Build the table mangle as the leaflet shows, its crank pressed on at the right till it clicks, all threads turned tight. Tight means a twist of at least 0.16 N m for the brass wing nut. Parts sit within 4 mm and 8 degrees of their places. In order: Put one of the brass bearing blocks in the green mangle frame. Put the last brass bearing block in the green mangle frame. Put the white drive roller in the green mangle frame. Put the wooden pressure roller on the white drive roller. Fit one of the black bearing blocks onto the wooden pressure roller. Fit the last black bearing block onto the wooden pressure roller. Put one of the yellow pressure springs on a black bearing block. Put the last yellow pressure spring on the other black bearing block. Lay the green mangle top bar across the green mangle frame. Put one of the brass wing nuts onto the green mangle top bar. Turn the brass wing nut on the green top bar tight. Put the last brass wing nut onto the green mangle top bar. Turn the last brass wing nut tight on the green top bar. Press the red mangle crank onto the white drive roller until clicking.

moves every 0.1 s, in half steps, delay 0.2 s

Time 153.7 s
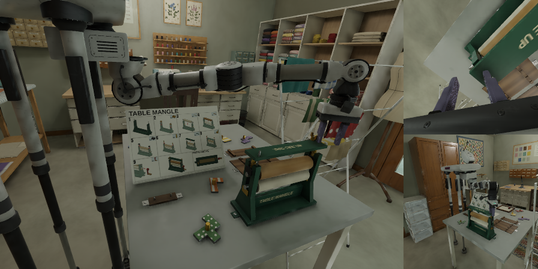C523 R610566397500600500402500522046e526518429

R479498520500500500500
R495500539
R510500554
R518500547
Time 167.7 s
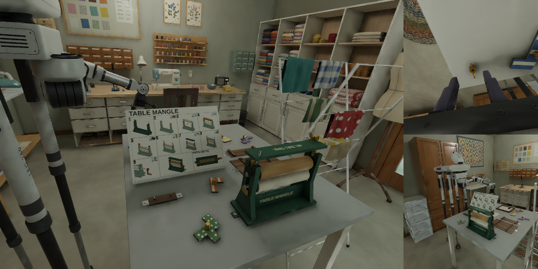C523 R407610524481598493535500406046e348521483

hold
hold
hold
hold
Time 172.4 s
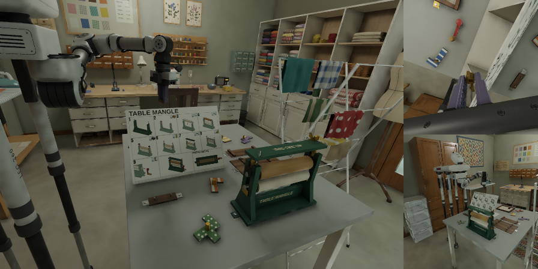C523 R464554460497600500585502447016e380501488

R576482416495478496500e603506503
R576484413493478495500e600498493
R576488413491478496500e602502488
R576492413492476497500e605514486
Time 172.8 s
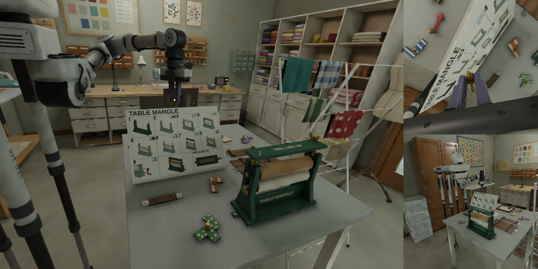C523 R480549442500600496592499461016e401501489

R577496415492476497500e602506476
R577498415492476497500e595496466
R576502413495476498500e600516466
R576506413493474499500e599518460
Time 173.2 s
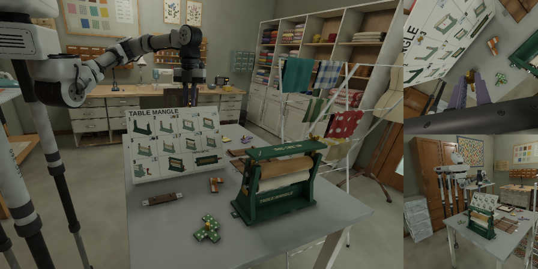C523 R494548427502600492597496476016e418502486

R577510415493474499500e590508453
R578512416493474499500
R577514415493474499500
R578516416493472499500
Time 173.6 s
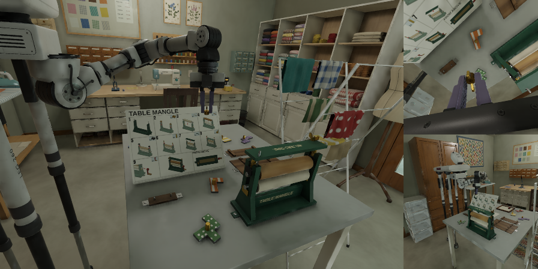C523 R509550409503599488600496494016e438504477

R577518419494472501500
R577520419494472501500
R577522422494474501500
R575522427494474501500
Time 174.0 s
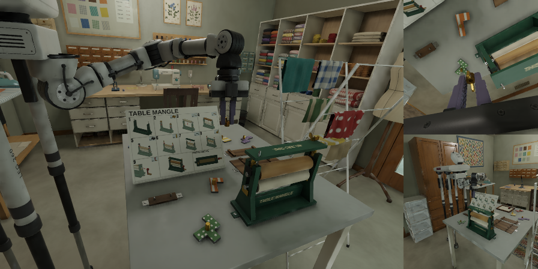C523 R525553391505599484599497514016e454504463

R567520438494478501500e550522436
R556516448496480500500e540520443
R543514462497486499500
R531510473497490499500
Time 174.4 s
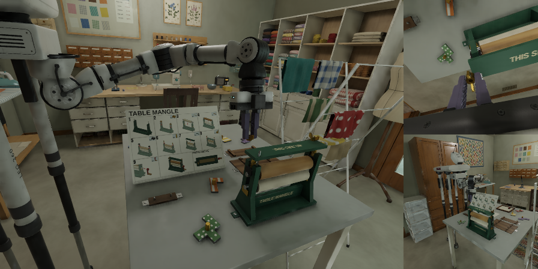C523 R541558375506598481595500532016e468508445

R516504487
R505502497500498500500
R501500502
hold
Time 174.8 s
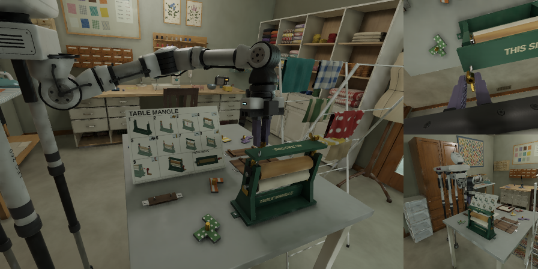C523 R545559372508598480593500536016e471509441

hold
R503508501
R503516501
R503516501
R502510499
R502508499
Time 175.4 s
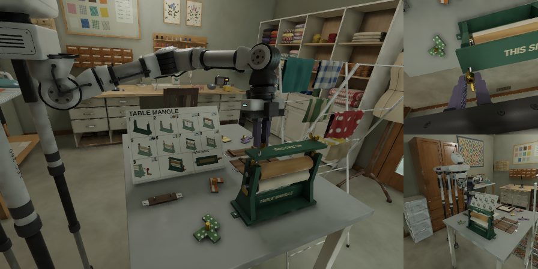C523 R545562372507598481593500536016e471510441

R500508500
R500510500
R501510502
R500510500
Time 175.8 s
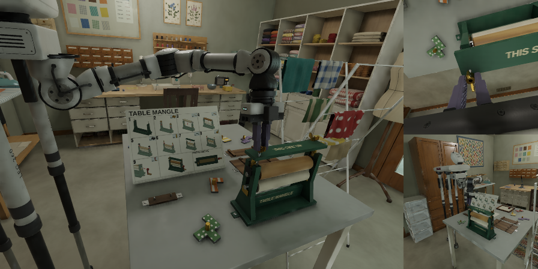C523 R545563372507598481593500536016e471511441

R500510500
hold
hold
R500502500500516500500
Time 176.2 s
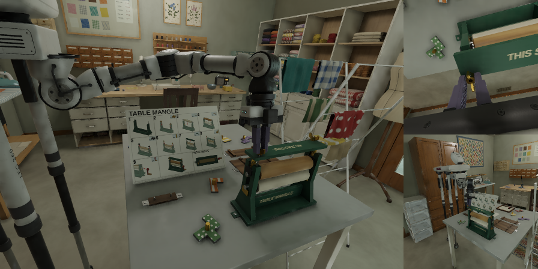C523 R545565372508598481593500536016e472512441

R500502500500532500500
R500502500500540500500
R500502500500542500500
R500500500500542500500
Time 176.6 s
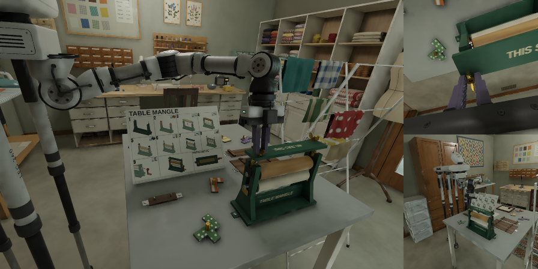C523 R545565372505598480597500523016e472514440

R500500500500542500500
R498500501500542500500
R498500501500538500500
R500500500500524500500
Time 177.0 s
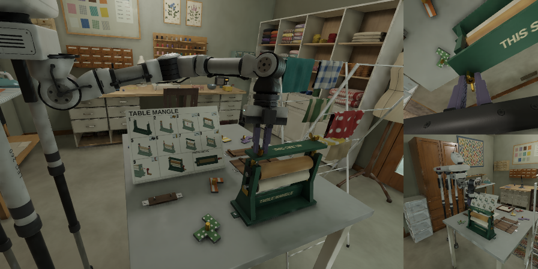C523 R545565372499598479600500497016e474515438

R500500500500510500500
hold
hold
R498500501508500498530
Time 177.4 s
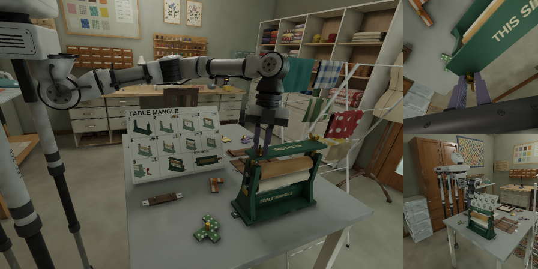C523 R545565372495598480598500478016e475516436

R497498504516500496500
R495498503518500495500
R492498502518500495500
R492500502521500496500
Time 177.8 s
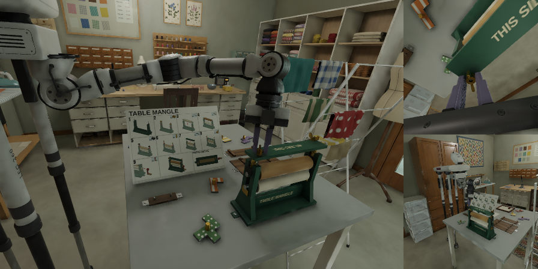C523 R545565372497599487598500478033e475514434

R489500501519500497500
R487502489512500498500
R486500478
R483500475
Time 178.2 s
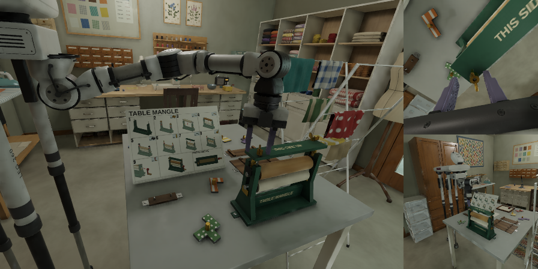C523 R543565372500600498598500478046e475511432

R480500483
R471500497
R465500507
R469500514
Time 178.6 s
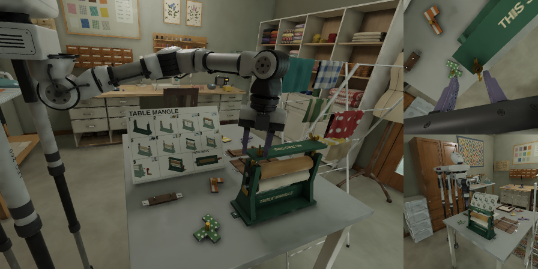C523 R540565368500600501598500478046e475510431

R481500519
R497500538
R510500554500500500500
R518500547
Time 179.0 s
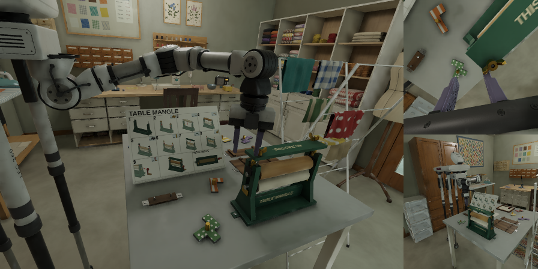C523 R534565371500600500598500478046e472508436

R521500527
R530500505
R535500493
R530500484
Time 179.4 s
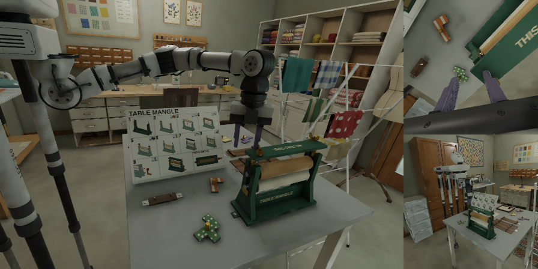C523 R537565379500600500598500478046e471509439

R518502479
R505502461
R491502448
R482500453
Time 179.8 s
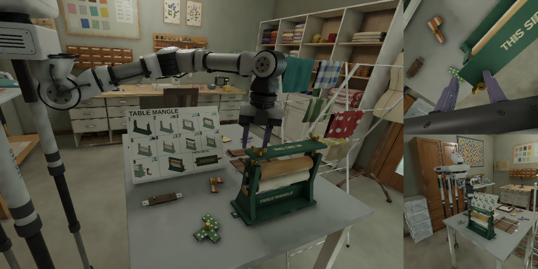C523 R543565377500600500598500478046e474510435

R479500473
R472500494
R465500507
R469500514
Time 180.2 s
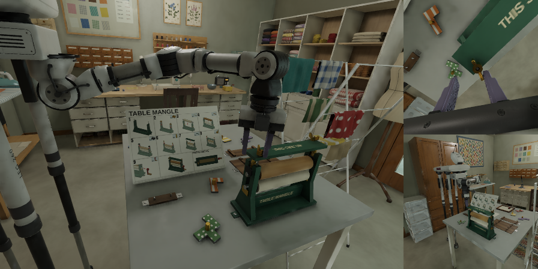C523 R540565368500600501598500478046e475510431

R480498522
R495498539
R510500554
R517500545
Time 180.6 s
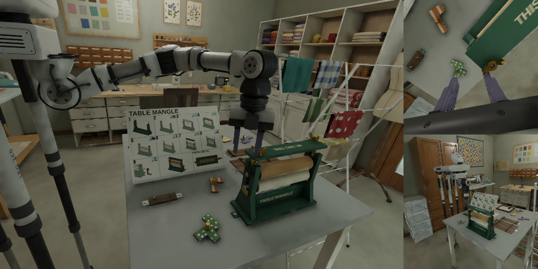C523 R534565371500600500598500478046e472508437

R521500527
R530500505
R536502495
R531502486
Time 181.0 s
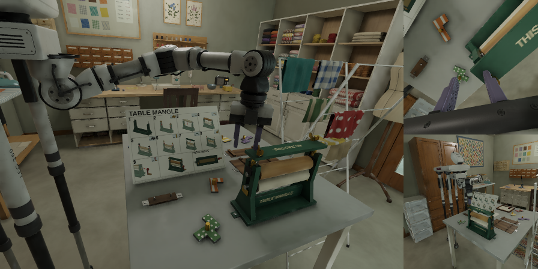C523 R537565379500600500598500478046e471509441

R518502479
R504500460
R492500446
R484500452
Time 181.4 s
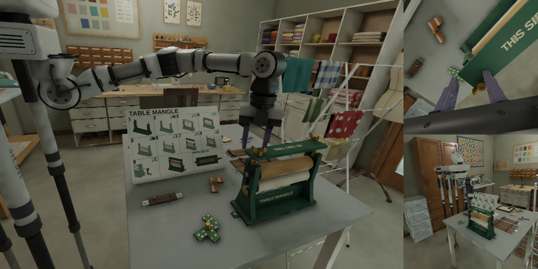C523 R543565377500600500598500478046e473510435

R477500474
R471500497e493500522
R465500507
R469500514
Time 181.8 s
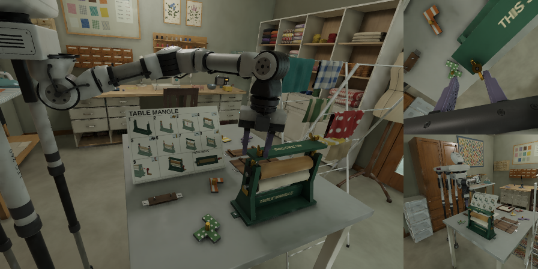C523 R540565368500600501598500478046e475509431

R482500521
R498500539
R510500554
R515500546
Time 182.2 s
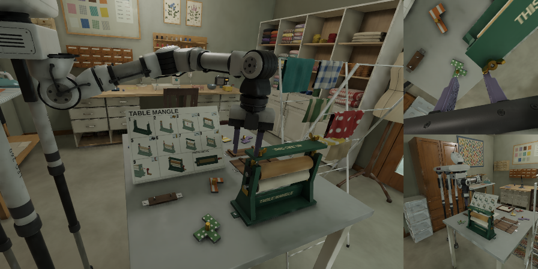C523 R534566370500600500598500478046e472509437

R520500526
R530502505
R536502495
R531502486
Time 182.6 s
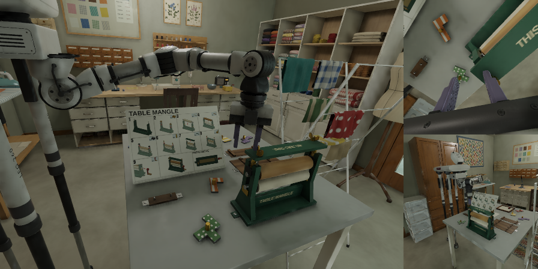C523 R537565379500600500598500478046e472510440

R518500479
R504500460
R491500448
R485500454
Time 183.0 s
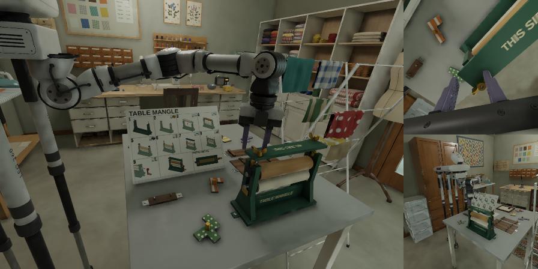C523 R543566377500600500598500478046e474511435

R480500474
R470500495
R463500506
R469498514
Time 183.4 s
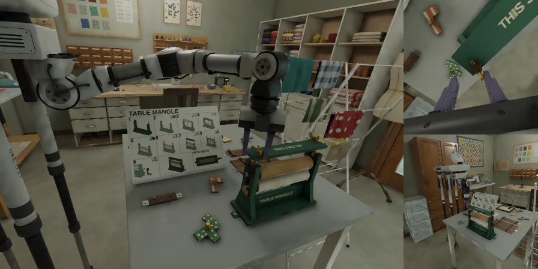C523 R540566368500600501598500478046e475510431

R482498521
R497500538
R509502552
R517500545
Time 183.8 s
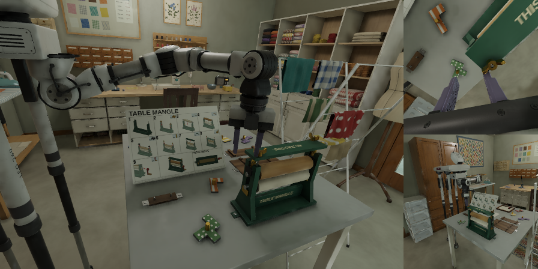C523 R534566371500600500598500478046e472509438

R521500527
R529500508
R536502495
R531502486
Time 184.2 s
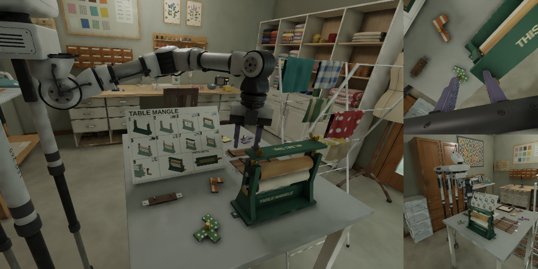C523 R537566379500600500598500478046e471509441

R522502482
R520500483
R521500489
R515502494
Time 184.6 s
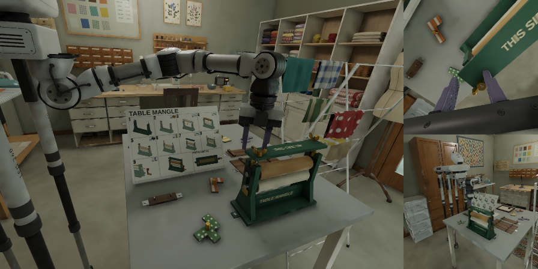C523 R543566376500600500598500478046e474511433

hold
hold
hold
hold
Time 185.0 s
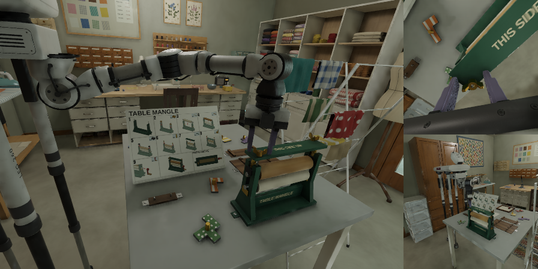C523 R546566375500600500598500478046e475511431

hold
R503498501
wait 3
R498502488
R495502478
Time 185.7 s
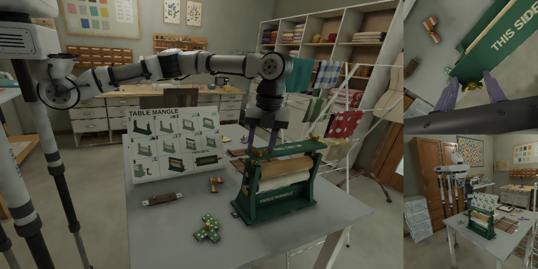C523 R546566375500600500598500478046e475511431

R494502480
R498500492
hold
hold
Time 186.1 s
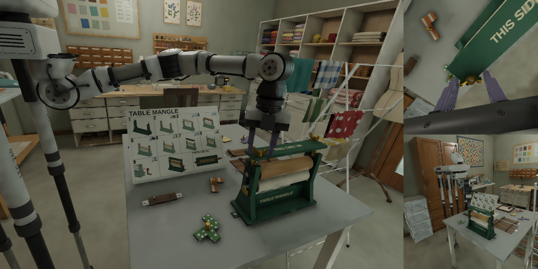C523 R545566372500600500598500478046e476511430

R500500500500544500500
R500500500500588500500
R498500501500608500500
R500500500500610500500
R500500500500612500500
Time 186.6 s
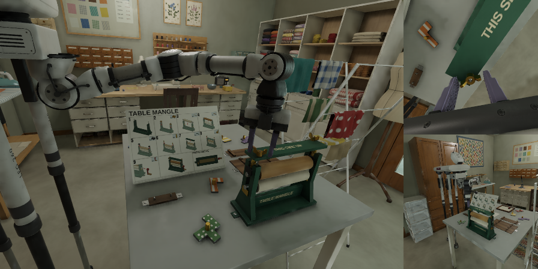C523 R545566372500600500582500442046e476513430

R500500500500612500500
R500500500500610500500
R500500500499602498500
R500502500500566500500
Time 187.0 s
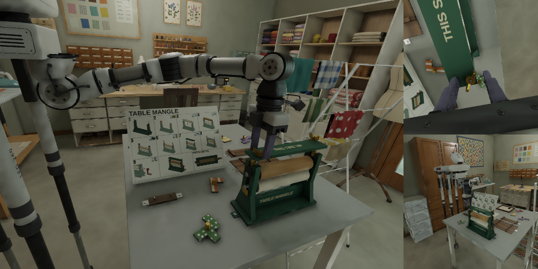C523 R545566372500600500526500403046e476514430

R501502502500528500500
R500500500
hold
R500498500500498500460
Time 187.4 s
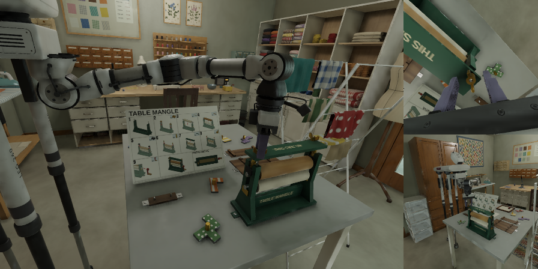C523 R545566372500600500477500403046e476515430

R500500500500498500460
R500500500500500500460
hold
R500500500500500500465
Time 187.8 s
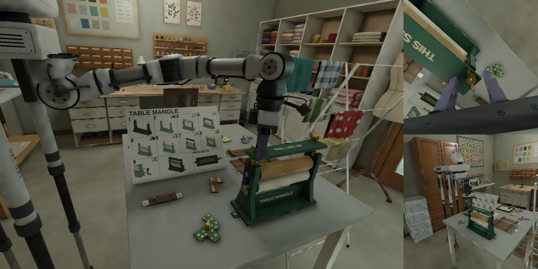C523 R545566372500600500477500403042e476515430

hold
hold
hold
R500500500500506500500
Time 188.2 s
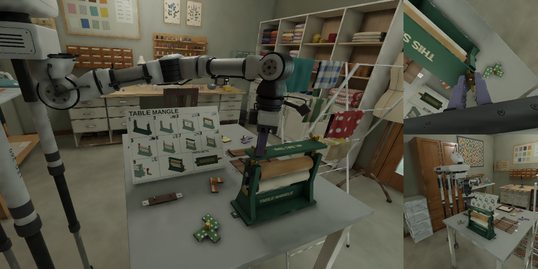C523 R545566372500600500477500403016e476515430

R501500502500538500500
R501500502500572500500
R501500502500590500500
R500500500500592500500
R500500500500594500500
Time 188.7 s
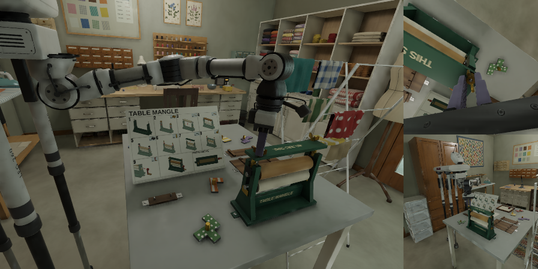C523 R545566372500600500446500416016e477516430

R500500500500594500500
R500500500500594500500
R500500500499592498500
R500500500499574498500
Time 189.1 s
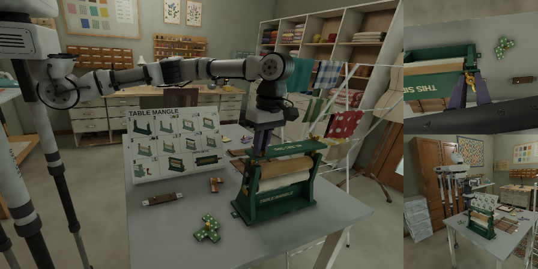C523 R545566372500600500406500467016e477517430

R500500500500552500500
R500500500500528500500
hold
hold
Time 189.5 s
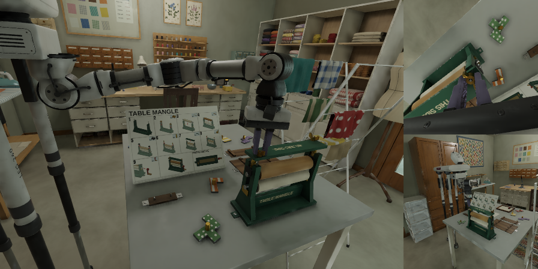C523 R545566372500600500400500510016e477518431

R500500500500504500530
hold
hold
hold
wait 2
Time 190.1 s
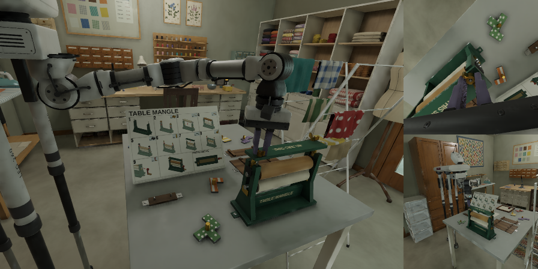C523 R545566372501600500401501513020e477518431

hold
R500490500
R500478500
R500466500
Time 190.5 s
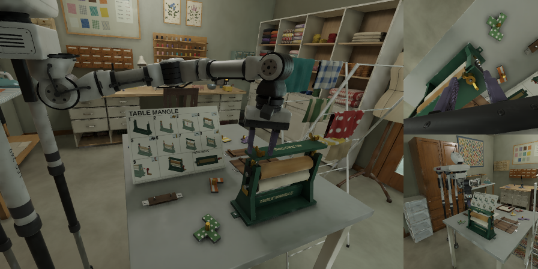C523 R545566372501600500401501515046e477518431

R497460504501502502500
R490444523504510507500
R479432547505518513500
R470438577506520515500
